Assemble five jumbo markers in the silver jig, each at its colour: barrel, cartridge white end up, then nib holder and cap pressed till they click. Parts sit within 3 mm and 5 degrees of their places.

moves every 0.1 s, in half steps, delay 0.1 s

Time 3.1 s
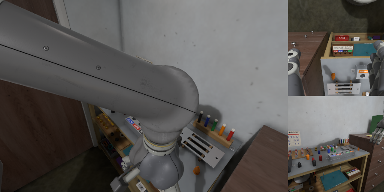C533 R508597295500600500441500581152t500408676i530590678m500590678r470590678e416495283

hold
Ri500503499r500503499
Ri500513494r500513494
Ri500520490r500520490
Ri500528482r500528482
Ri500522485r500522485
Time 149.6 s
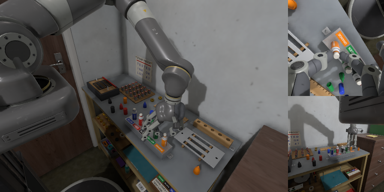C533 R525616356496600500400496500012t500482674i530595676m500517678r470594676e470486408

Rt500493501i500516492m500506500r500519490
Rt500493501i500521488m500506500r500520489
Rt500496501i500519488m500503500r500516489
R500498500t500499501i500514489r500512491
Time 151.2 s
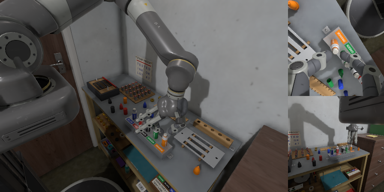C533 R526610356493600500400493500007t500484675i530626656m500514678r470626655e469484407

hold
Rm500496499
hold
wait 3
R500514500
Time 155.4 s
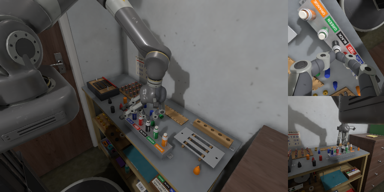C533 R508612378493600500400493500000t500488675i530626655m500508676r470626655e447479414

R500524500
R502528499m500498501
R502532499m500497502
R500534500t500504499m500493501
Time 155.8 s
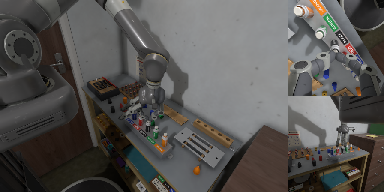C533 R508613378493600500400493500000t500488675i530626655m500507673r470626655e448479414

Rt500505499m500491501
Rt500507499
R503534500t500509498
Rt500510498m500491501
R502532499t500511497
R500512500
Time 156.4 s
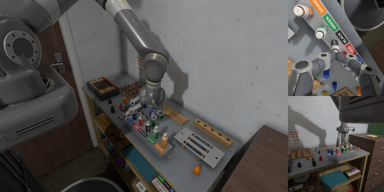C533 R508613378493600501400493500000t500489676i530626655m500507674r470626655e448479414

R498492504
R483486520t500501499m500499500e465490504
R463486538m500499498
R456494548t500501498
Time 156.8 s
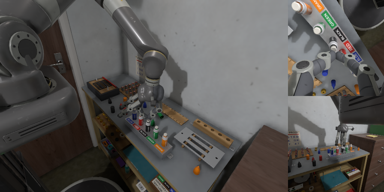C533 R504610382493600500400493500000t500488677i530626655m500508677r470626655e441476414

R461506544
R478520527
R492526509
R500526500
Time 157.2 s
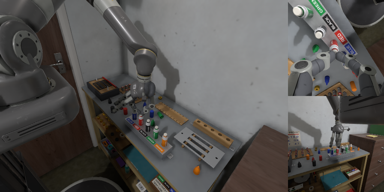C533 R498613389493600500400493500000t500489675i530626655m500509676r470626655e436476415

R500526500t500502499m500497499
R498528501t500502500m500494499
R498530501t500502501m500490499
R497530500t500502502m500491500
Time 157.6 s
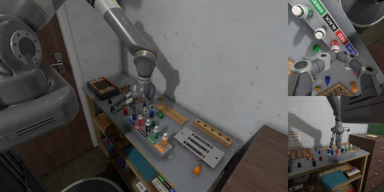C533 R499613389494600501400494501000t500489674i530626655m500510675r470626655e437477415

Rt500502503m500491501
Rt500502503
Rt500502503m500490500
hold
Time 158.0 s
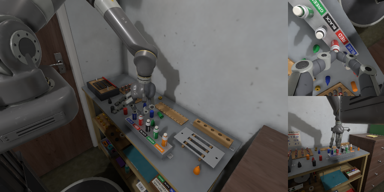C533 R499613388494600501400494501000t500490676i530626655m500510677r470626655e437476415

hold
R496512501
R492492503e486496501
R482486519t500500497m500497497
